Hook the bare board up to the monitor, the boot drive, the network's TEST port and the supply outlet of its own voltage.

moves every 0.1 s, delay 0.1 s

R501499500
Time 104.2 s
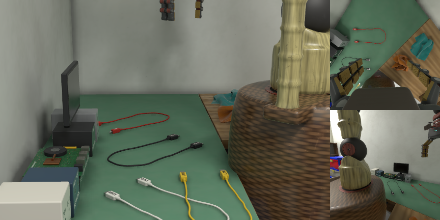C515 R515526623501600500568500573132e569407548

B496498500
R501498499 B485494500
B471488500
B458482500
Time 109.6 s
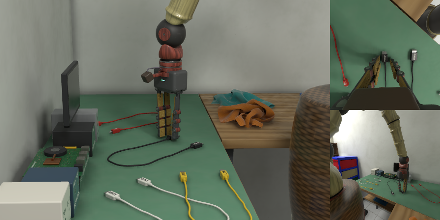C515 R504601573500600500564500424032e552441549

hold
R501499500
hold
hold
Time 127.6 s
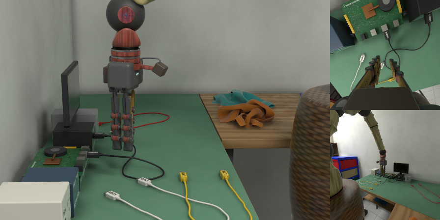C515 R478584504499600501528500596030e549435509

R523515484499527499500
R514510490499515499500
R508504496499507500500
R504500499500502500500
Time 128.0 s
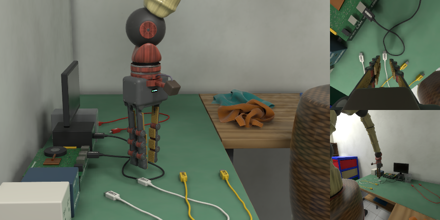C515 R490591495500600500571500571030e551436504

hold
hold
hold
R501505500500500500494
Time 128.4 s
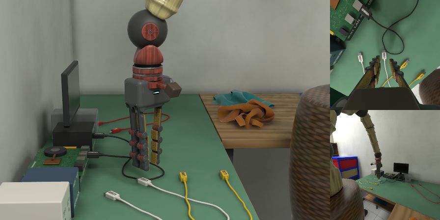C515 R490591494500600500572500569030e551436504

R501512499
R502518499499500500500
R502519499
R501516500
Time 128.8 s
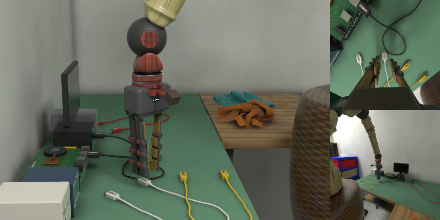C515 R490596494501600500572499569029e548439504

R501510500
R502504500
R502500500
hold
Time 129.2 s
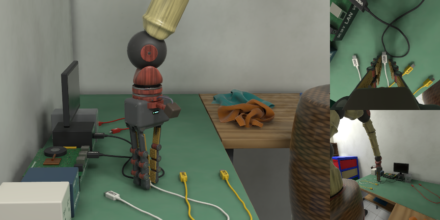C515 R490602494501600499572500569024e545443503

R501499500
hold
hold
R501498500500500501476
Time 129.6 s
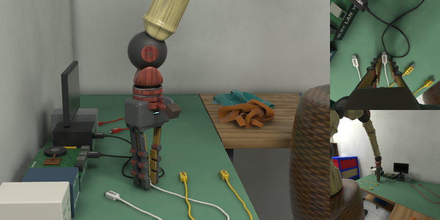C515 R490602494500600499572500569024e545443503

hold
R502498500
hold
hold
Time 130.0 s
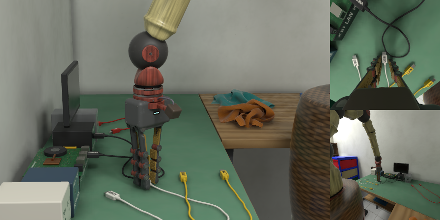C515 R490602494500600499572501569023e545443503

hold
hold
hold
hold
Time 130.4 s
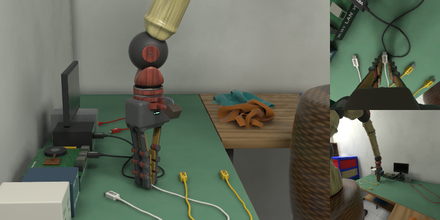C515 R490602494500600499572501569016e545443503

hold
R501496501
R501487502500498500500
R500475504500496500500
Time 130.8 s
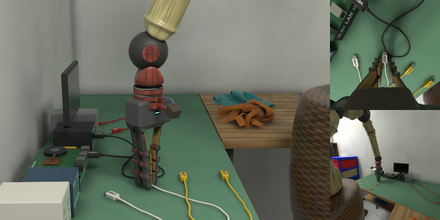C515 R490602494500600499572501569016e545443503

R497464510500488500500
R493460518501479500500
R488466529501472500500
R484478539501467499500
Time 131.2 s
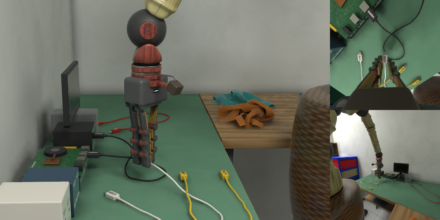C515 R489589498499600500559501581016e551435507

R479491546500465499500
R474499547501466500500
R471508537501472501500
R469513523501480501500
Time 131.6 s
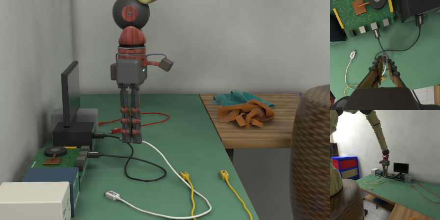C515 R480584517501600499513501599016e549436516

R473515509501490501500
R479513502
R488507499
R495503499
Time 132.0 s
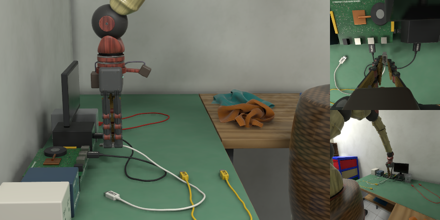C515 R468591523501600500495500600015e540444520

R498500500
R499500500
hold
hold
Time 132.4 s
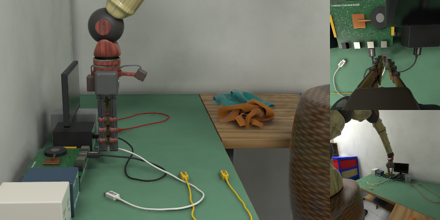C515 R466592523500600500495500600015e538446519

hold
hold
hold
R498498500500499499500
R495498499500499498500
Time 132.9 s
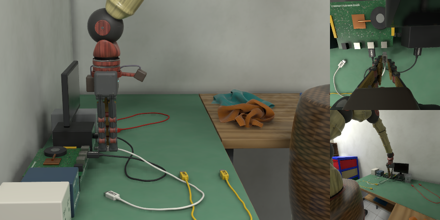C515 R465592523500600500495500600015e538446519

R494498499
R495499499
R495498500
R495497500
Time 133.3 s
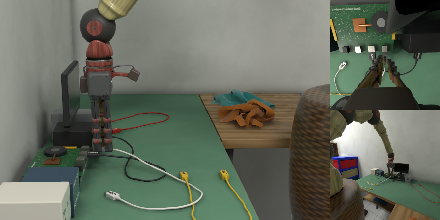C515 R462592522502600500494500600015e536448519

R492498500
R489497499
R488497499
R487497499
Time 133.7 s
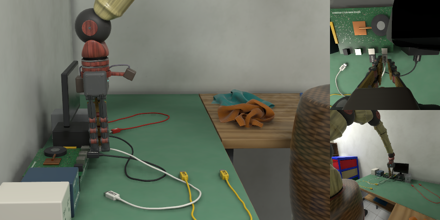C515 R460592522503600500495500600015e534450519

R489497499
R490497499
R494497500
R499497500
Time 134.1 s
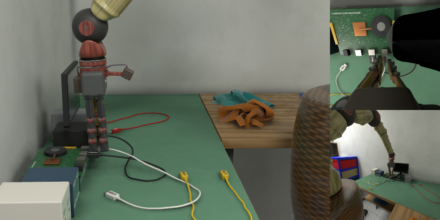C515 R460592522505600500494500600015e533451519

R501497500
R503497500
R503497500
hold
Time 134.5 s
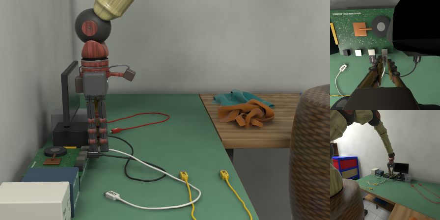C515 R460592522502600500495500600015e534449519

hold
R503497500500500500511
hold
hold
hold
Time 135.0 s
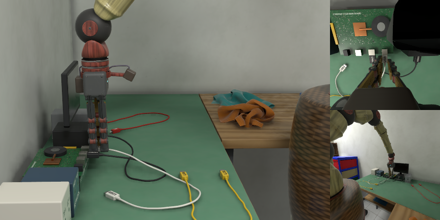C515 R460592522502600500495500600015e535449519

R503497500
hold
R504493500
R510484500
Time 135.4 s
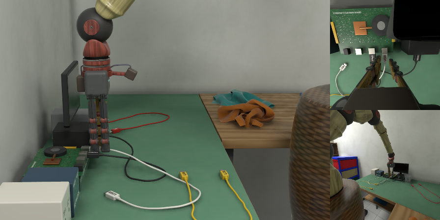C515 R461592522502600500495500600027e535449519

R515478495
R517479487500501500500
R515485473500508500500
R513493457500518500500
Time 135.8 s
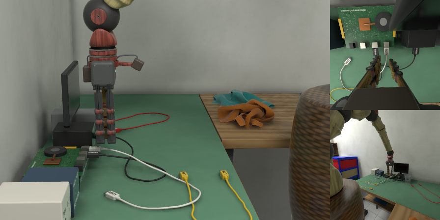C515 R466585520502600500495500600027e541442518

R513500445500528500500
R512503438500536501500
R513507438500538501500
R513512443499536500500
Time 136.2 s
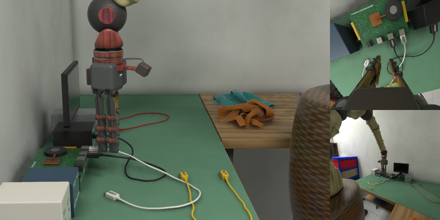C515 R470584498501600500533499595027e544440507

R511514454499528500500
R508512467499518500500
R505507481499509501500
R503503492499504501500
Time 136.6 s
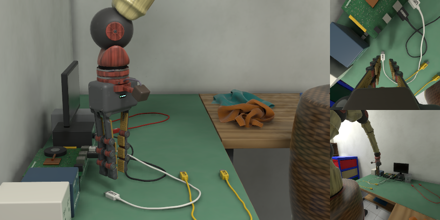C515 R474590478501600501568499573027e543443496

hold
hold
hold
hold
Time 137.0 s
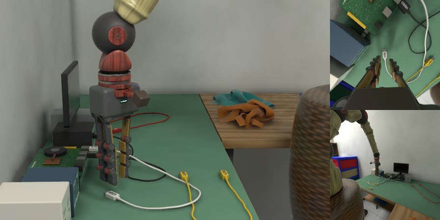C515 R475591476500600500570500571027e543444494

R501505501500500500503
R501512501
R501518501500500499500
R499518501
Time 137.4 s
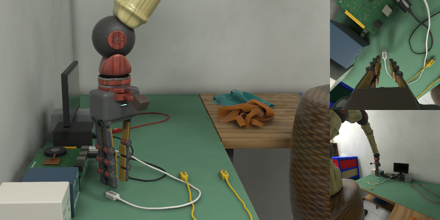C515 R475594476500600500570500571027e542446494

R500515501
R501510500
R502504500
R502501500
